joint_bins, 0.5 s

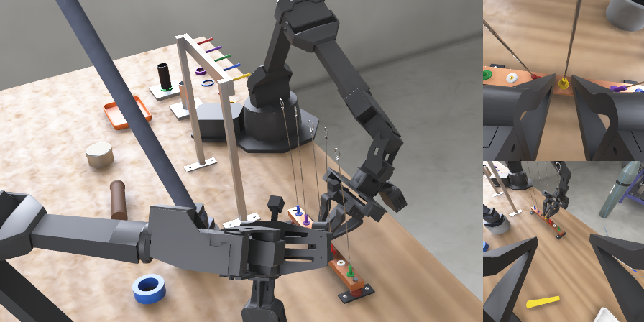R joints 0 -35 131 59 76 84, 272 -300 271, 18 83 -53, 98 -14 12, 66. L joints 51 34 85 49 70 68, 249 7 49, -55 -44 -71, -62 78 0, 20. Camera 474 -1155 927, -26 82 -51, 97 22 -13

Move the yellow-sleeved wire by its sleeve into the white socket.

128 128 128 128 128 128 255 128 129 127 128 129 128 0
